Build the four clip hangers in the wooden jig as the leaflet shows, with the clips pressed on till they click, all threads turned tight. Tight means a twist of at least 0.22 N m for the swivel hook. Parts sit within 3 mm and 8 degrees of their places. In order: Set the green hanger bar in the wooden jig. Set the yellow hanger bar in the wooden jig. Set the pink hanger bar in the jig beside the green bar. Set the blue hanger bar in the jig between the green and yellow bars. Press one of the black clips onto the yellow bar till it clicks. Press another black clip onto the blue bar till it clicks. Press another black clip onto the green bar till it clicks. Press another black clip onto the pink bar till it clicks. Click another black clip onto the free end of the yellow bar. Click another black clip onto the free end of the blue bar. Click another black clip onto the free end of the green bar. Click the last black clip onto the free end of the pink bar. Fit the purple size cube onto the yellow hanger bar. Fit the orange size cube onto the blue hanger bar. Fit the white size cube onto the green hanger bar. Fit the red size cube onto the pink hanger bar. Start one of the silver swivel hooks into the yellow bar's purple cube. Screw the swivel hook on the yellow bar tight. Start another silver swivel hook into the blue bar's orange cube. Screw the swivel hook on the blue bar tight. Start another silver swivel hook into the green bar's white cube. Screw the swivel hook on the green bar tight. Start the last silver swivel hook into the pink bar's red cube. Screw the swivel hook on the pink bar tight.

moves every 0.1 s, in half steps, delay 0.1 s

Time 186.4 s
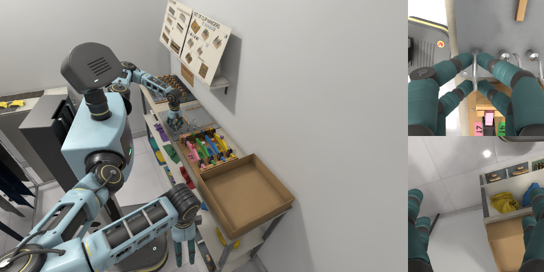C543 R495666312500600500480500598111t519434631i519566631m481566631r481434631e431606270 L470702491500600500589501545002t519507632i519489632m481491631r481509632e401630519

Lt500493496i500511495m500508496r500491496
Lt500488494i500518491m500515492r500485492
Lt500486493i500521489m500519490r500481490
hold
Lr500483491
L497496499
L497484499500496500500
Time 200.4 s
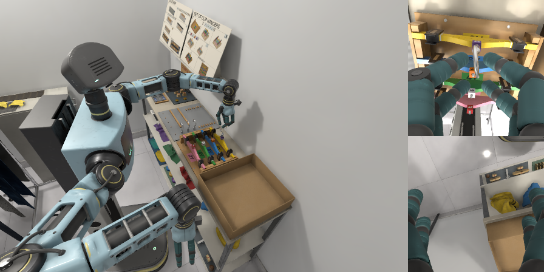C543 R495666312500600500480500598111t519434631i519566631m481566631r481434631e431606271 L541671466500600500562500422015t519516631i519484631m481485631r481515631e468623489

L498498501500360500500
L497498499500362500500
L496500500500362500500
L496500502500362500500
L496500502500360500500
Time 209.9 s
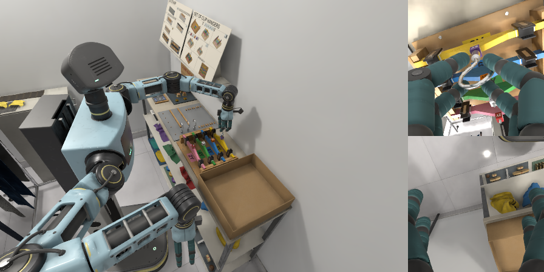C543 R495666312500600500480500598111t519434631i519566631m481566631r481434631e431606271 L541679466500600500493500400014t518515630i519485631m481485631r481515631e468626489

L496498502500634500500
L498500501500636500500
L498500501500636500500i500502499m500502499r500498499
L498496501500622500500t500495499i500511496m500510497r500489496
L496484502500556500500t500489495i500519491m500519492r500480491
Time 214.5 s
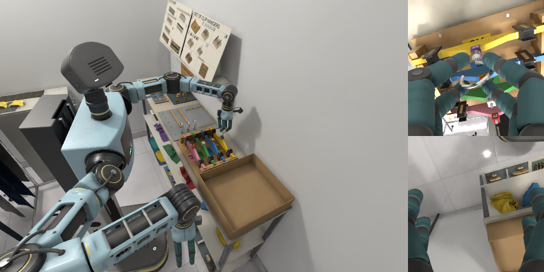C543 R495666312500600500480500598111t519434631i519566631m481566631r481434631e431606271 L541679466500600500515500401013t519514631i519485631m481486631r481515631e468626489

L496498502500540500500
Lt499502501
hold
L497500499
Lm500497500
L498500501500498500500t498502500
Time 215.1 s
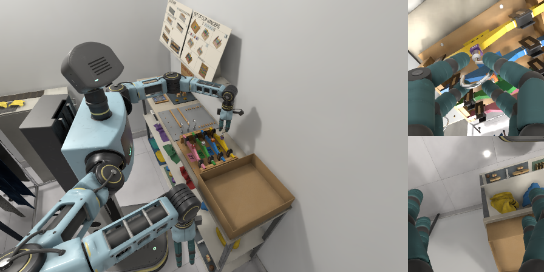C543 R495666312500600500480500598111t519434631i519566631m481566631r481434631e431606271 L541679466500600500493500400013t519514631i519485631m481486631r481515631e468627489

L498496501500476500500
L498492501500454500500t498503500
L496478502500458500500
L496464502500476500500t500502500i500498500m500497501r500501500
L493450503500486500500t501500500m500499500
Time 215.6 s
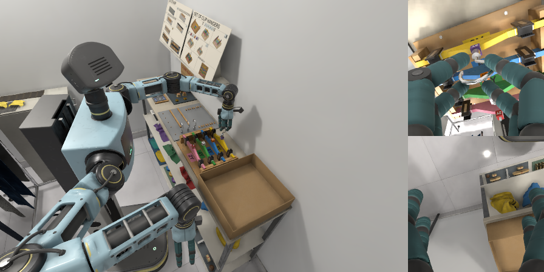C543 R495666312500600500480500598111t519434631i519566631m481566631r481434631e431606271 L541676466500600500516500401016t517517631i519485631m481483631r481515631e468625489

L487446506500484500500i500499500m500501500
L469460514500472500500t501499500
L448482526500458500500m500501500
L424506540500438500500
L406524550500424500500e423508582
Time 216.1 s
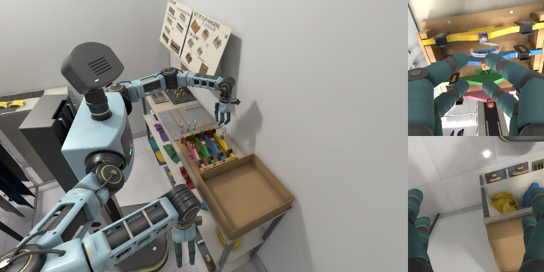C543 R495666312500600500480500598111t519434631i519566631m481566631r481434631e431606271 L535669469500600500536500407016t518517631i519484631m481484631r481516631e464622493

L395538553498414501500e409514584
L389542556498410501500e407512574
L389544556499408503500
L389546556499408503500
L391546555499408503500
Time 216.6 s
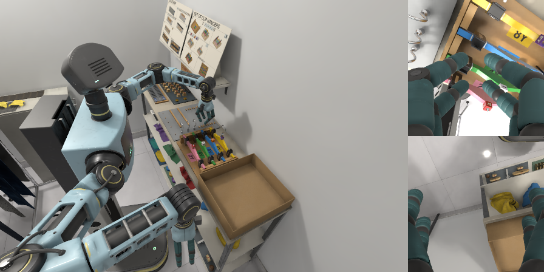C543 R495666312500600500480500598111t519434631i519566631m481566631r481434631e431607271 L512677481501600500586499450016t518516631i519484631m481484631r481516631e444625511

L389546556499408503500
L388544554499408503500
L392544552499410503500
L405544546499420503500
L423542538499432503500
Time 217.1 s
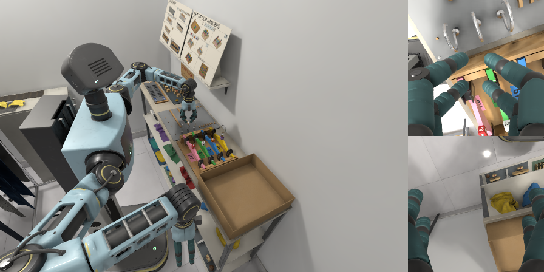C543 R495666312500600500480500598111t519434631i519566631m481566631r481434631e431607270 L486688493501600500597499524016t518516631i519484631m481484631r481516631e414630520

L450538525501452502500
L475534512501470502500
L490522502501486502500
hold
L498502501500498500500
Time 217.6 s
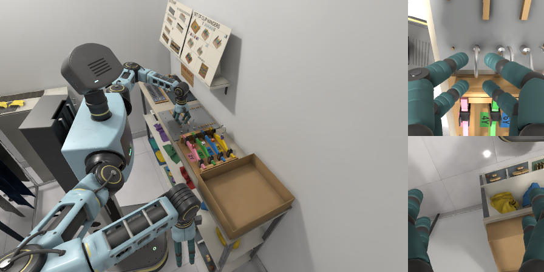C543 R495666312500600500480500598111t519434631i519566631m481566631r481434631e431607270 L479695496500600500589500546016t518516631i519484631m481484631r481516631e407631520

hold
hold
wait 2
L499498498
L501498497
hold
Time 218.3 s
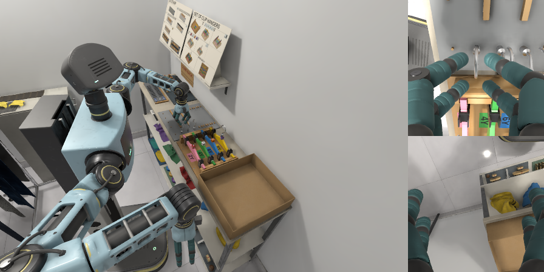C543 R495666312500600500480500598111t519434631i519566631m481566631r481434631e431607270 L479695497500600500588500547016t518516631i519484631m481484631r481516631e407631520

hold
hold
L497514499500502500500
L497530499
L497536499
L497532499t500495500i500505500m500506500r500495500
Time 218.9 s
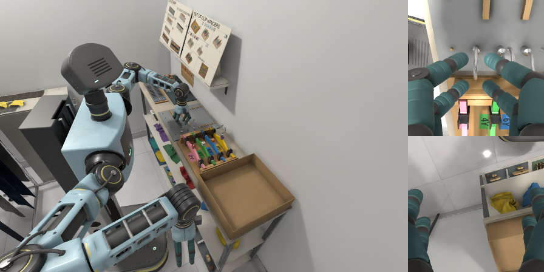C543 R495666312500600500480500598111t519434631i519566631m481566631r481434631e431607270 L480697496500600500589501546016t518516631i519484631m481484631r481516631e408631520

L497520499
L498512501t500495500i500505500r500495500
Lt500495500i500506500m500506500r500495500
Lt500495500i500505500m500506500r500495500
Lt500495500i500506500m500506500r500495500
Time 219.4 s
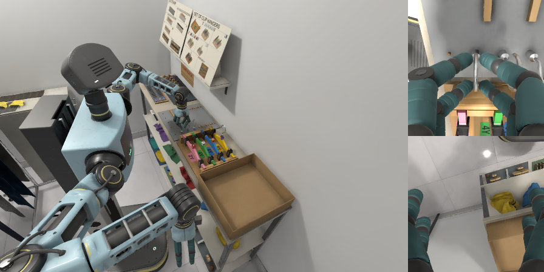C543 R495666312500600500480500598111t519434631i519566631m481566631r481434631e431607270 L480702496499600500589501546005t518511631i519489631m481490631r481511631e409632520

Lt500497499i500504498m500504498r500496498
Lt500493496i500512494m500511494r500489494
Lt500489494i500518490m500517490r500482490
Lt500488493i500520489m500519489r500481489
L499500498i500519490m500518490r500482490
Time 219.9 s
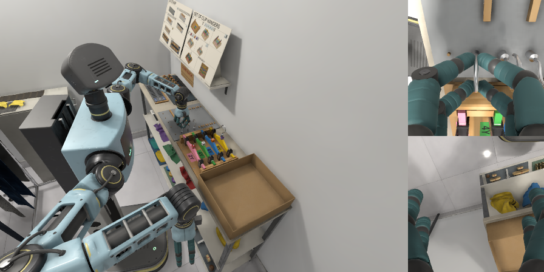C543 R495666312500600500480500598111t519434631i519566631m481566631r481434631e431607270 L480702496499600500589501546000t518508631i519492631m481493631r481508631e409632520

Lr500482491
L499496498t500490496i500516492m500514493r500485493
L497484499499498498500t500492497i500513493m500512494r500488494
L501468497499492498500
L515452489500472500500
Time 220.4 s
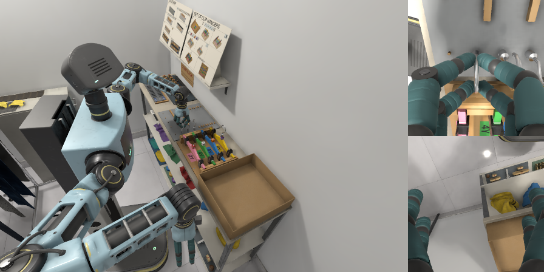C543 R495666312500600500480500598111t519434631i519566631m481566631r481434631e431607270 L480700496500600500588500547000t518508631i519492631m481493631r481508631e408631520

L533444476500450500500i500513494
L557442460500428500500e568488499
L578446449500414500500t501490496i500515493m500514493r500486493e591486491
L589450441500406500500t501489495i500517492m500515492r500484492e604486482
L591454435500402500500t500488494i500519490m500517491r500482491e607488474
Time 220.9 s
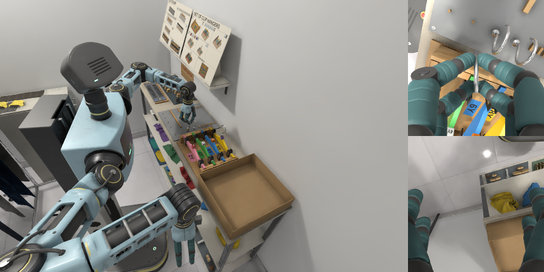C543 R495666312500600500480500598111t519434631i519566631m481566631r481434631e431606270 L491689489500600500557500582000t518508631i519492631m481493631r481508630e418630519

L590454432499402498500e604488467
L586454429499404498500e600486460
L584454425499414498500e597484453
L582454424499430498500e597478442
Re502506499 L577458424499456498500
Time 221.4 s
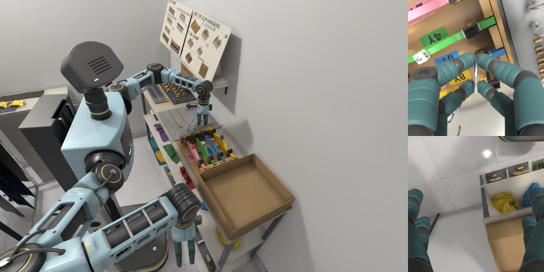C543 R495666312500600500480500598111t519434631i519566631m481566631r481434631e431606271 L512678474500600499489500599000t518508630i519492631m481493631r481507630e443626512

L570462428
L557470438
L544486453
L527502472
L512514488
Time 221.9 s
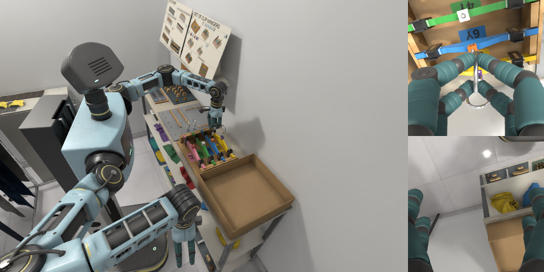C543 R495666312500600500480500598111t519434631i519566631m481566631r481434631e431606270 L526672460500600499475500597000t518508630i519492631m481493631r481507630e459622499

L501514497t501493497i500513493m500512494r500488494
hold
hold
Lt500492497
hold
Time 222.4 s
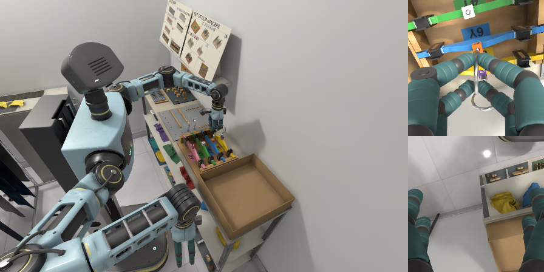C543 R495666312500600500480500598111t519434631i519566631m481566631r481434631e431606270 L527674459501600499475501597000t519508630i519492630m481493631r481508630e461623498

hold
hold
L497500503
hold
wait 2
L496504502500500504500
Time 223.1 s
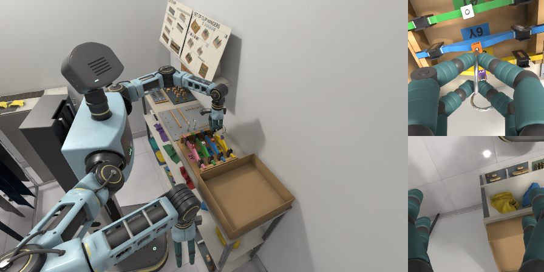C543 R495666312500600500480500598111t519434631i519566631m481566631r481434631e431606270 L527674459501600499475501597000t518508631i519492630m481493631r481508630e461623498

L496508502499502507500
L498510501499502507500
L497510499
L497508499
L498508501
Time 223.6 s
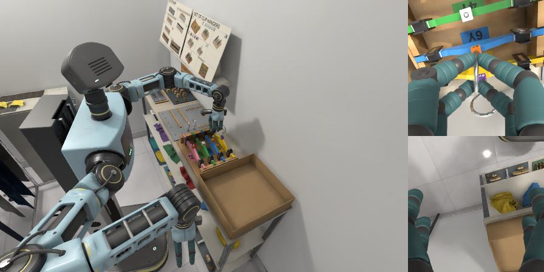C543 R495666312500600500480500598111t519434631i519566631m481566631r481434631e431606270 L527677459497600499476500597000t518508631i519492630m481493631r481508630e462624497

hold
L498502501
hold
hold
L496502502499546498500
L496504502498594496500
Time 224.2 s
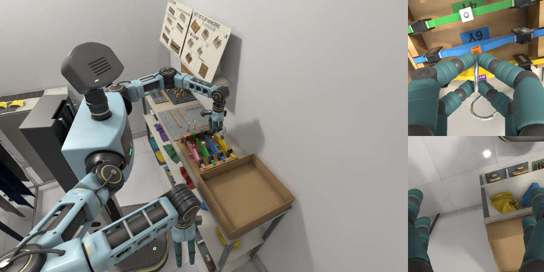C543 R495666312500600500480500598111t519434631i519566631m481566631r481434631e431606270 L527677459497600499476500597000t518508631i519492630m481493631r481508630e462624497

L496504502498626496500t500491496i500514494m500513494r500487494
L498502501498632496500t500490496i500516493m500515493r500485493
L498500501499634498500t500489494i500518491m500516491r500483491
L498500501497636499500i500519490m500517491r500482491
L498500501499636498500
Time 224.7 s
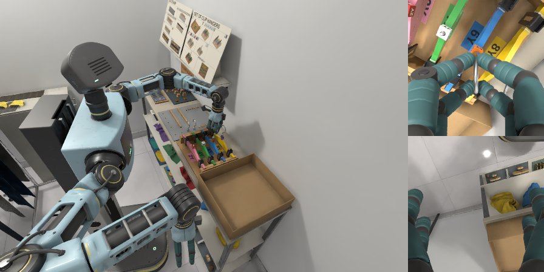C543 R495666312500600500480500598111t519434631i519566631m481566631r481434631e431606270 L527678459498600500567501574000t518507630i519492631m481494630r481508630e462625497

L498500501498636496500
L498500501498634496500
L498500501499634498500
L498500501499634498500
L497500499500636500500
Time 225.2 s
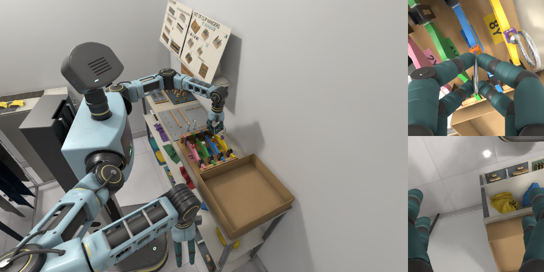C543 R495666312500600500480500598111t519434631i519566631m481566631r481434631e431606270 L527678459500600500599500489000t518507630i519492631m481494630r481508630e461626498

L498500501500636500500
L496500502500636500500
L496500502499634498500
L496500502500634500500
L496500502500636500500
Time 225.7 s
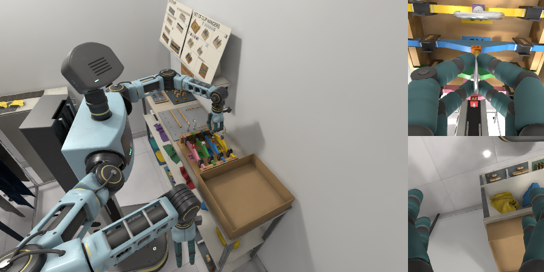C543 R495666312500600500480500598111t519434631i519566631m481566631r481434631e431606270 L527678459500600500530500404000t518508630i519492630m481494630r481508630e461627498

L498500501498636501500e503496497
Re503498501 L498500501498636501500
L497500503500634500500
L496500502500634500500
L497500503500636500500
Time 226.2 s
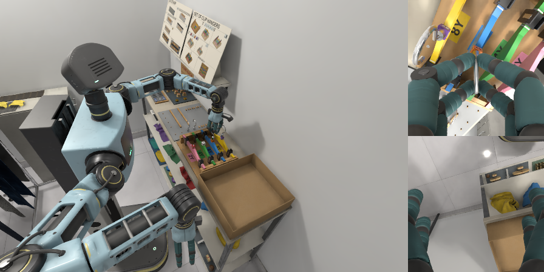C543 R495666312500600500480500598111t519434631i519566631m481566631r481434631e431606271 L528678459500600500431500427000t518508630i519492630m481494630r481508631e461626498

L497500503500636500500
L497500503500626500500t500492497i500515493m500513494r500486493
L497494503500580500500t500497499i500505498m500504498r500495498
L497486503500528500500t500501500i500499500m500499500r500501500
L497478503500492500500t500503500i500497500m500497500r500503500
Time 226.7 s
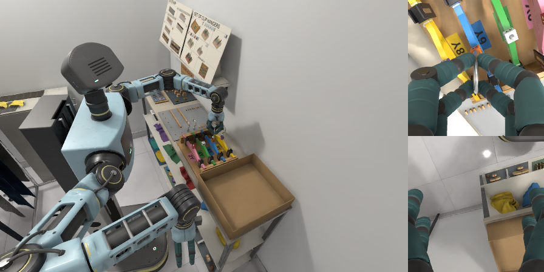C543 R495666312500600500480500598111t519434631i519566631m481566631r481434631e431606271 L527678459500600500400500505001t518508630i519491631m481493631r481509631e461626498

L496472502500472500500t500505500i500496500m500496500r500504500
L497470499500438500500
L497472499500404500500t500502500i500497500m500496500r500503500
L498480501500378500500t500501500i500498500r500503500
L498488501500370500500t500501500i500498500m500497500
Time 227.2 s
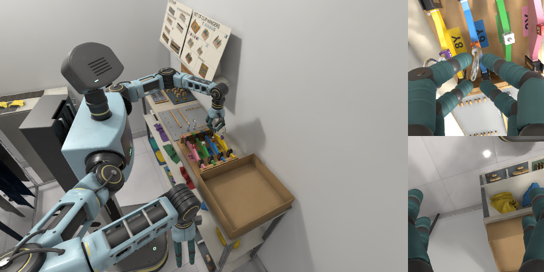C543 R495666312500600500480500598111t519434631i519566631m481566631r481434631e431606271 L527672459500600500407500463010t518513630i519487631m481488631r481513631e461624497

L498496501500366500500
L498498501500366500500t500501501e503492497
L496500502500366500500t500501501i500499500m500499500
L496498502500366500500
L496498502500366500500
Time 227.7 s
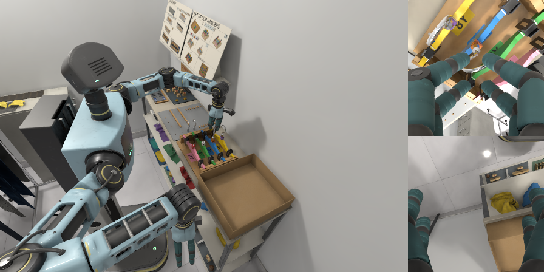C543 R495666312500600500480500598111t519434631i519566631m481566631r481434631e431606271 L527671459500600500485500401013t518515631i519485631m481485631r481515631e461623497

L498498501500366500500
L498500501500366500500
L498500501500366500500
L496500502502366499500
L496498502502366499500
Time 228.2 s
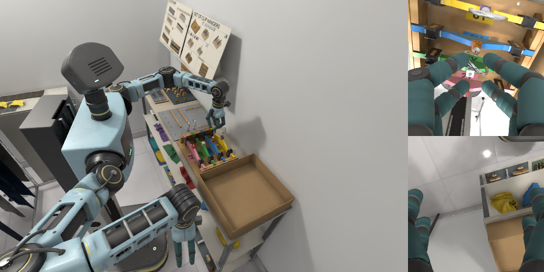C543 R495666312500600500480500598111t519434631i519566631m481566631r481434631e431606271 L527671459500600500578500438014t518515631i519485631m481485631r481515631e461623497

L497498499500366500500e501490497
L498500501500366500500
L498500501500366500500
L498498501500366500500
L498500501500366500500
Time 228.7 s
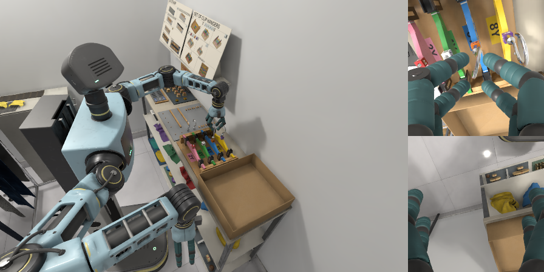C543 R495666312500600500480500598111t519434631i519566631m481566631r481434631e431606271 L527671459500600500593500537014t518515631i519485631m481485631r481515631e461622497

L498504501500366500500
L498516501500370500500
L496530502500384500500
L496536502500434500500
L496534502500488500500
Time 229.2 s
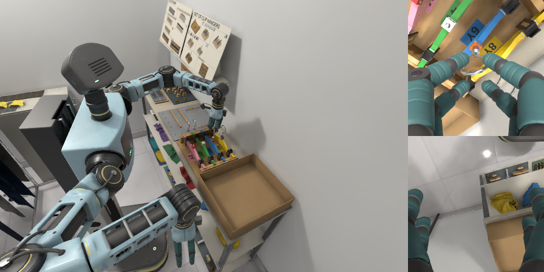C543 R495666312500600500480500598111t519434631i519566631m481566631r481434631e431606271 L527675459500600500522500598014t518515631i519485631m481485631r481515631e461623497

L498524501500514500500
hold
hold
hold
L496498502499546498500
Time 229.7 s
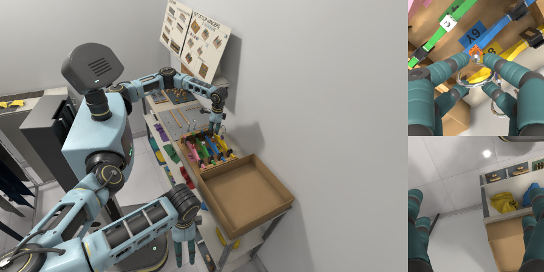C543 R495666312500600500480500598111t519434631i519566631m481566631r481434631e431606271 L527679459499600500524500597014t518515631i519485631m481485631r481515631e461625497

L496500502499592498500
L498500501500624500500
L498500501500632500500e505496496
L498500501500634500500
L498500501500632500500
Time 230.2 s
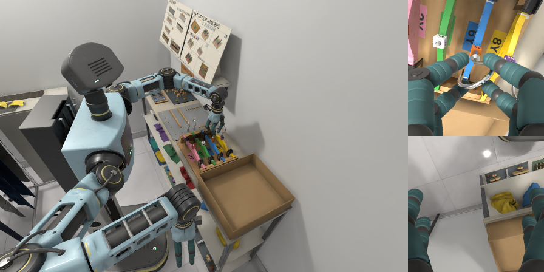C543 R495666312500600500480500598111t519434631i519566631m481566631r481434631e431606271 L527679459500600500584500554014t518515631i519485631m481485631r481515631e461625497

L496500502500632500500
L496500502500632500500
L496500502500634500500
L498500501500634500500
L498498501499634498500t501501499
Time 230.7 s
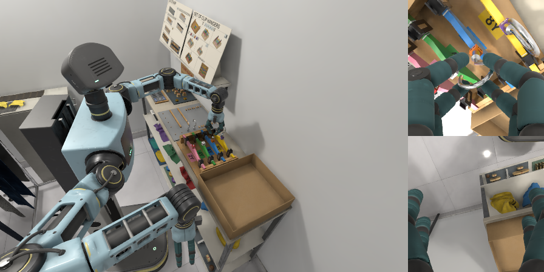C543 R495666312500600500480500598111t519434631i519566631m481566631r481434631e431606271 L527679459500600500589501455014t518515631i519485631m481485631r481515631e461626497

L498498501499634498500
L496498502500634500500m500499501
L496500502500632500500
L498500501500632500500i500502499m500501500r500498499e500498500
Re504502498 L498500501500632500500t499494498i500511496m500510496r500489496
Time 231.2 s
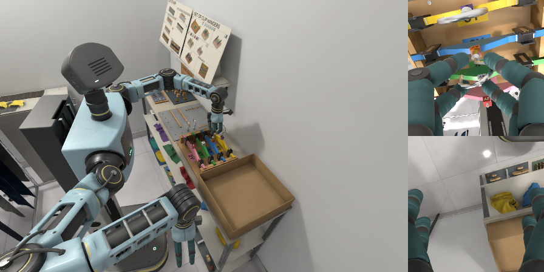C543 R495666312500600500480500598111t519434631i519566631m481566631r481434631e431606271 L527679459500600500506500400014t519515630i519485631m481486631r481515631e461626498

L498500501500634500500t499489496i500519492m500519492r500481492
L496500502500634500500t499486494i500521490m500521489r500479490e498498501
L498498501500634500500t500492497i500510495m500511494r500490495
L498498501500634500500t500497500i500502499m500505498r500496498
L498498501500634500500t500500501i500499501m500501500r500499500
